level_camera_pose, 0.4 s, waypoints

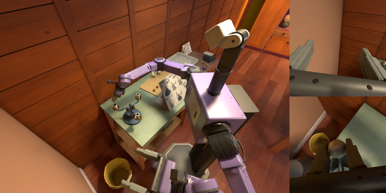R -269 757 712, -52 85 -2, -4 0 100, 34. L -52 456 132, -93 7 35, 36 13 93, 94. Base. Camera 1001, -3 72 69, 100 4 0
R433689428448585498496500600034 L487614283407507535536513593094 B500500500

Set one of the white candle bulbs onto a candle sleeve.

R432691425448585496493500600030 L487614283407507535536513592094
